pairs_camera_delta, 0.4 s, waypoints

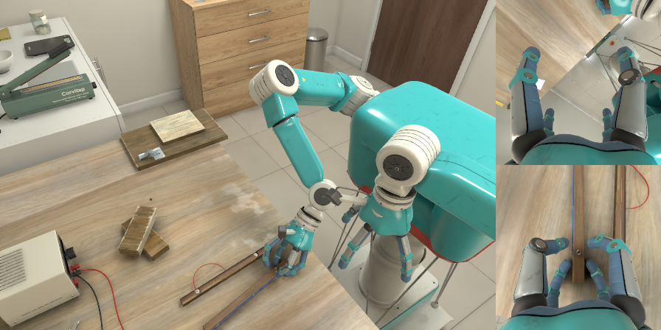R 73 251 873, -49 85 18, -6 -24 97, 40, tips 0 -27 123, 27 0 123, 0 27 123, -27 0 123. L 229 146 645, 1 75 66, -51 -57 65, 126, tips 0 73 123, 73 0 123, 0 -73 123, -73 0 123. Camera 797, -1 -74 -67

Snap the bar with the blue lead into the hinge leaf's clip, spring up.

R: position x=+0 y=+2 z=+2 thumb thumb_x=+0 thumb_y=+0 thumb_z=+0 index index_x=+0 index_y=+0 index_z=+0 middle middle_x=+0 middle_y=+0 middle_z=+0 ring ring_x=+0 ring_y=+0 ring_z=+0 | L: position x=-1 y=+0 z=+0 rotation rx=+0.5 ry=+0.0 rz=+0.0
